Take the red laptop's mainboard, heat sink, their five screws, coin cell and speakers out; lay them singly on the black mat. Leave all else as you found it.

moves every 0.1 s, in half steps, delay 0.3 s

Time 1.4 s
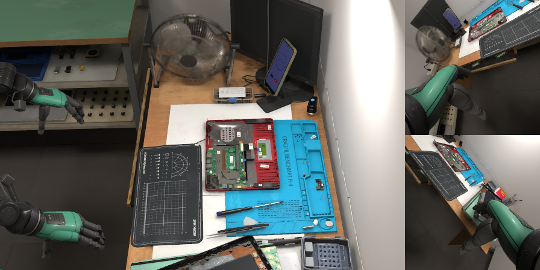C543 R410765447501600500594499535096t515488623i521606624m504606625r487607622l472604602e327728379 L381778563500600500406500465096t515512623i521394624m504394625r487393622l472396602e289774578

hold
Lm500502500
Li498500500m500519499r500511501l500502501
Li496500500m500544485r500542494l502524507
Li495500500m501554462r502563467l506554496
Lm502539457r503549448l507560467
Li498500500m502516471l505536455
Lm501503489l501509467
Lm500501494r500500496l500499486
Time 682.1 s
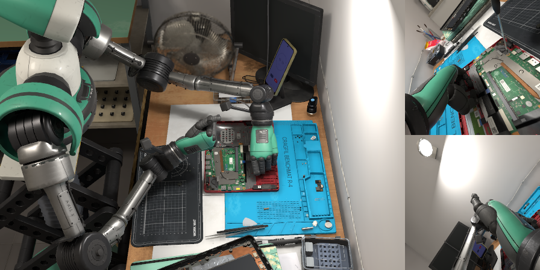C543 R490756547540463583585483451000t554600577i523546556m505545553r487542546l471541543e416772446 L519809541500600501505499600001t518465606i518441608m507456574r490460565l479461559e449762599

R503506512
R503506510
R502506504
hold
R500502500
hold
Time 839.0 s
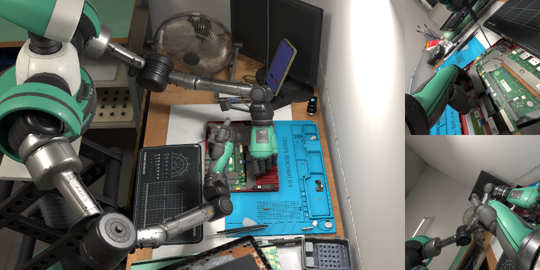C543 R483758531440470574580486558000t554600577i523546556m505545553r487542546l471541543e436744433 L519809541500600501505499600001t518465606i518441608m507457574r490460565l479461559e449762599

hold
R502498500
hold
R502498500
R502498500
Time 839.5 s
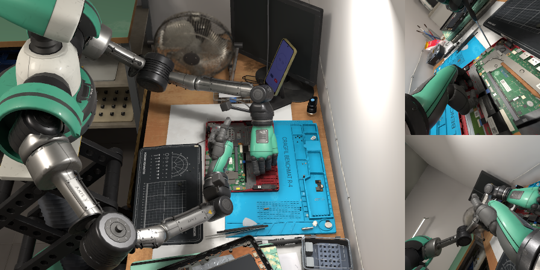C543 R483758531440470574580486558000t554600577i523546556m505545553r487542546l471541543e436744433 L519809541500600501505499600001t518465606i518441608m507456574r490460566l479461559e449762599

R502496500
R500494500
R500494500 Li498495504
R502494500
hold
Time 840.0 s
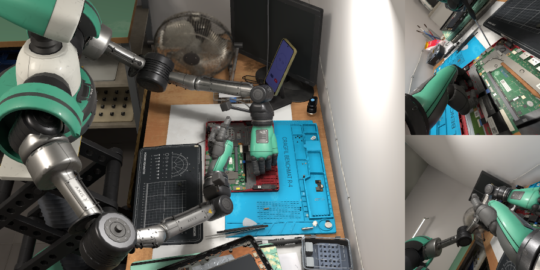C543 R483757531440470574580486558000t554600577i523546556m505545553r487542546l471541543e435743433 L519809541500600501505499600001t518465606i518441608m507456574r490460566l479461559e449762599

hold
hold
R500496500
R500492500
R502484500500498498500
R502478498
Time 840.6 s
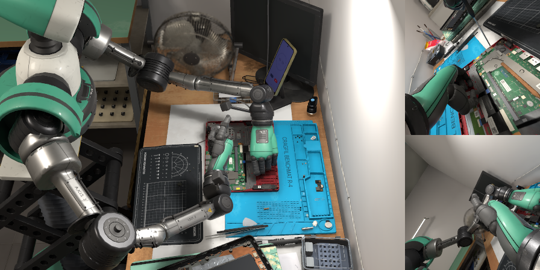C543 R483756531440470574580486558000t554600577i523546556m505545553r487542546l471541543e435743432 L519809541500600501505499600001t518465606i518441608m507456574r490460566l479461559e449762599

R500472498500498500500
R498472498500498500500
R494474503500496498500
R488480503500496496500
R477490508499498494500 Li499496503
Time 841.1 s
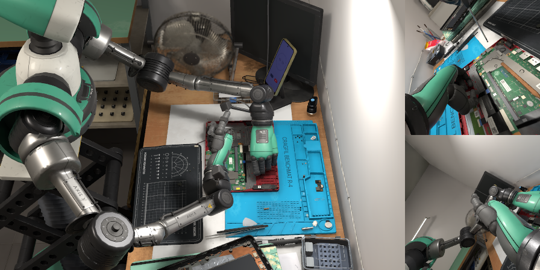C543 R482750531439470573579485560000t554600577i523546556m505545553r487542546l471541543e435740431 L519809541500600501505499600001t518465606i518441608m507456574r490460565l479461559e449762599

R465500510501500490500
R457506514501500488500
R453508515501500486500
R451510515501500486500
R451512515501500486500 Li499496504
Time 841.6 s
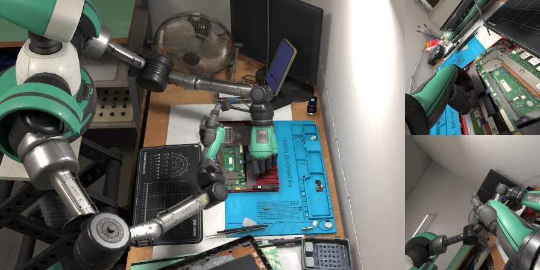C543 R477748533436474573577481561000t554600577i523546556m505545553r487542546l471541543e434739429 L519809541500600501505499600001t518465606i518441608m507456574r490460565l479461559e449762599

R451510515501500488500
R451510517499500488500
R451510515499500486500 Li498496504
R451510515501500486500
R451510515501500486500
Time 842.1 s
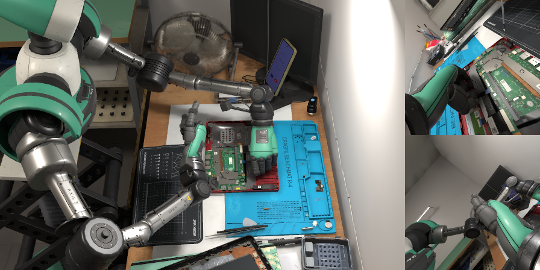C543 R462751537434482573574471560000t554600577i523546556m505545553r487542546l471541543e429741427 L519809541500600501505499600001t518465606i518441608m507456574r490460565l479461559e449762599

R451510517501500486500
R451510517501500486500
R451510515501500486500
R455512513501500488500
R461514512499500488500
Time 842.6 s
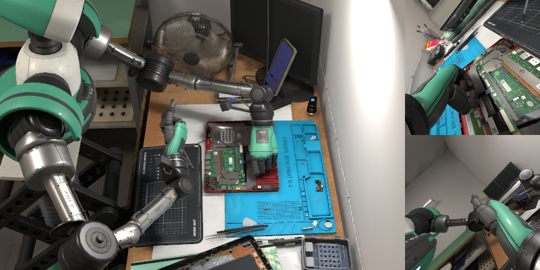C543 R451754541432489573571463560000t554600577i523546556m505545553r487542546l471541543e426742426 L519809541500600501505499600001t518465606i518441608m507457574r490460565l479461559e449762599

R471518509499498488500
R478520504501498488500
R486524501501500490500 Li499495503
R488526501501500492500
R488526499499500492500
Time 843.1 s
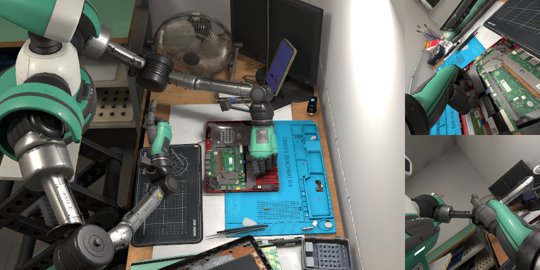C543 R440758544431497572565454560000t554600577i523546556m505545553r487542546l471541543e424744426 L519809541500600501505499600001t518465606i518441608m507457574r490460565l479461559e449762599

R490526499499500492500
R490526499499500492500
R490526501501500490500
R490524501501500490500 Li498495503
R492522501499500492500
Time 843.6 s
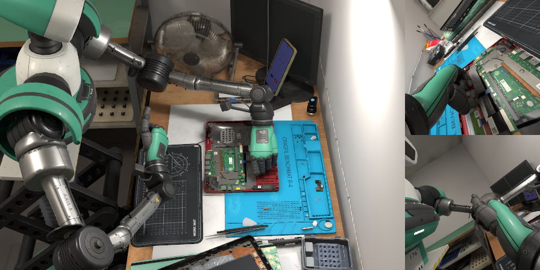C543 R437765544431502573562450560000t554600577i523546556m505545553r487542546l471541543e423746427 L519809541500600501505499600001t518465606i518441608m507456574r490460565l479461559e449762599

R494518499499500494500
R496512498
hold
hold
hold
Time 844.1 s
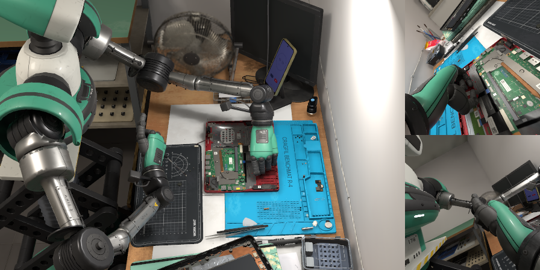C543 R434771544431506573559445560000t554600577i523546556m505545553r487542546l471541543e423748428 L519809541500600501505499600001t518465606i518441608m507456574r490460565l479461559e449762599

hold
Li499496504
R502500502
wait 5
R502502500
R502504500
R502504500
R502504500
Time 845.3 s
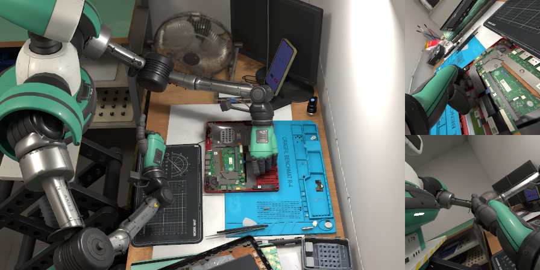C543 R434771544431506573559445560000t554600577i523546556m505545553r487542546l471541543e423748428 L519809541500600501505499600001t518465606i518441608m507456574r490460565l479461559e449762599

R502504500
R500504500
R500504500
R502504500
R502504500 Li498496503
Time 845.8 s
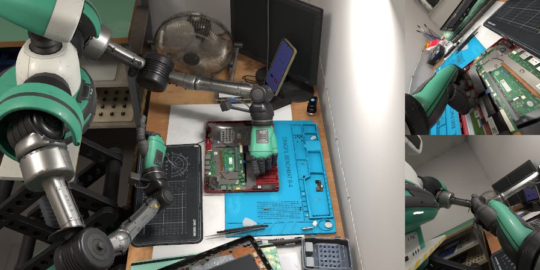C543 R434772544431506573559445560000t554600577i523546556m505545553r487542546l471541543e423749428 L519809541500600501505499600001t518465606i518441608m507456574r490460565l479461559e449762599

R502504502
hold
R502504500
Li498496504
R502504500
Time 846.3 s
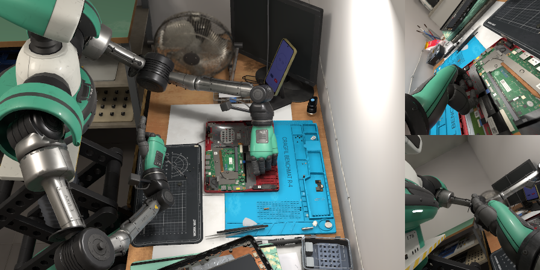C543 R434773544431506573558445560000t554600577i523546556m505545553r487542546l471541543e423749429 L519809541500600501505499600001t518465606i518441608m507456574r490460565l479461559e449762599

R502504500
R500504500
R500504500
R502504500
R502504500
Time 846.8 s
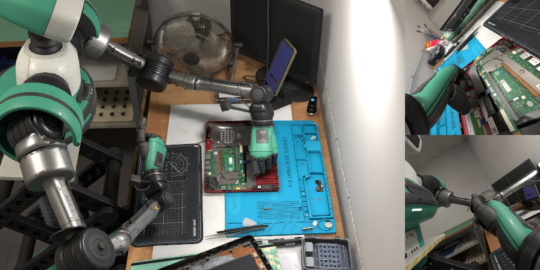C543 R434774544431506573559445560000t554600577i523546556m505545553r487542546l471541543e423750429 L519809541500600501505499600001t518465606i518441608m507457574r490460566l479461559e449762599

R502500500
Li498496503
hold
hold
hold
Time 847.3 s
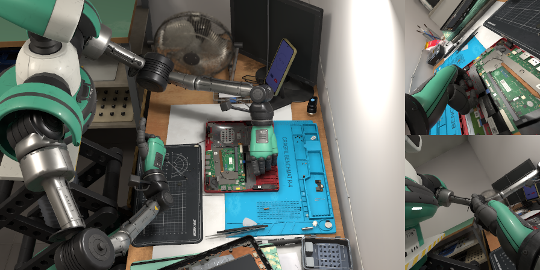C543 R434774544432507573558445560000t554600577i523546556m505545553r487542546l471541543e423750429 L519809541500600501505499600001t518465606i518441608m507457574r490460566l479461559e449762599

hold
R500500500
R496500500
R494500501
R494500499
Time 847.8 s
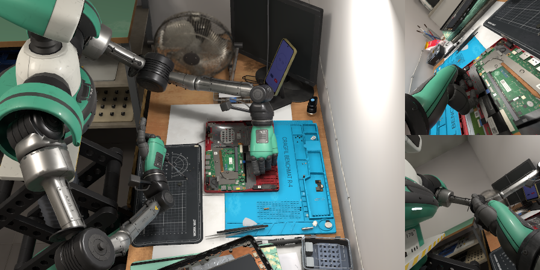C543 R434774544431506573558445560000t554600577i523546556m505545553r487542546l471541543e423750429 L519809541500600501505499600001t518465606i518441608m507457574r490460566l479461559e449762599

R494500499
R494500501
hold
R500498500
hold
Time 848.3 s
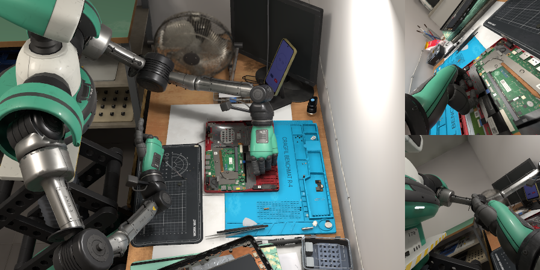C543 R432774544432506573559445560000t554600577i523546556m505545553r487542546l471541543e422750428 L519809541500600501505499600001t518465606i518441608m507457574r490460566l479461559e449762599

Li499495502
Lt500503500i498492502
R508494501500500504500 L498508502t499509501i497485502
R514484501499498508500 L498500502t500509502i497483502
R524470500497496514500 L500492500t500507501i497485502
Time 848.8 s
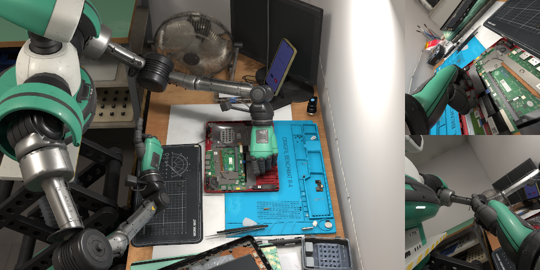C543 R432774544431506573559445560000t554600577i523546556m505545553r487542546l471541543e422750428 L519810541500600501505499600001t518465606i518440607m507456574r490460566l479461559e449762599

R532460499496494520500 L500482500t500503500
R538452498497492526500 L502466498t500500499i499497500
R540448500497490528500 L504454500t500496498i501507498m500500499
R542444500497492530500 L506444499t500500499i500500498m499500500
R542446500497492530500 L508438499t500501500i501503499
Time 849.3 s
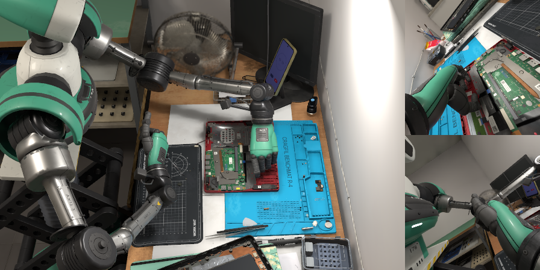C543 R438766544428498570563456564000t554600577i523546556m505545553r487542546l471541543e425747428 L519806541499600502505498600020t517474607i516423609m506456574r490460566l479461559e449761599

R542446500497492528500 L508436499t499504501i500501500m500500501
R540446500497492528500 L508440499t499500500i501505499m501500499
R538448500497492528500 L506456499t500501500i500502500m501500500
R534454501497492526500 L504470500
R528466499498494518500 L502486500t500497499i500503499m500500499r500499499l500500499
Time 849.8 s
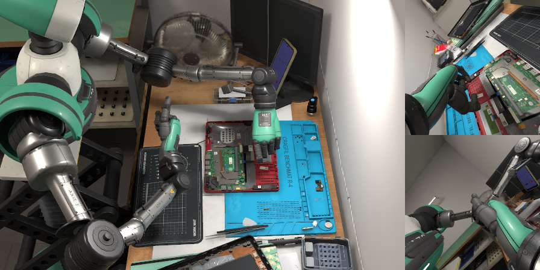C543 R449751543426481564567475570000t554600577i523546556m505545553r487542546l471541543e430742428 L521791541500600502505498600017t517475606i517428607m506457574r490460566l479461559e453757600

R518476500499498512500 Lt500499500i500502500m499500500r500500501l500500501
R508488499499500506500 Lr500500501l500500501
R502496500 Lt500497499i500504499m500500498r500500499l500500499
Lt500501500i500501500m500500501r499500500l501500500
Lt500498499i500503499m500500499r500500499l500500499
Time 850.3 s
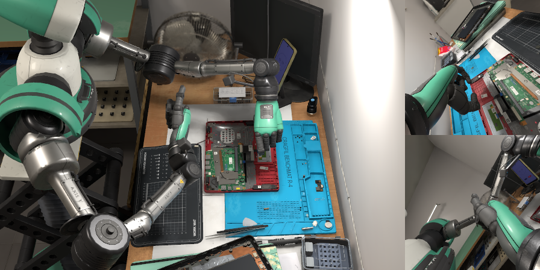C543 R455743543427471562567486573000t554600577i523546556m505545553r487542546l471541543e432739429 L522787541499600502505498600015t517474606i517431607m506457574r490460566l479461560e454755600

Lt500502501i500499501m500500502r500500501l500500501
Lm500500501
R498500500
R496500500
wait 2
R500500500500498500500
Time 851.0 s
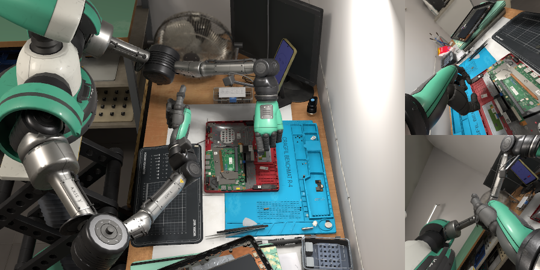C543 R455743543427471562567486573000t554600577i523546556m505545553r487542546l471541543e432739429 L522787541499600502505498600014t517474606i517432607m506457574r490460566l478461560e454755599

hold
B500496500
B498486500
B497473500
L497498492500500500500 B496463500
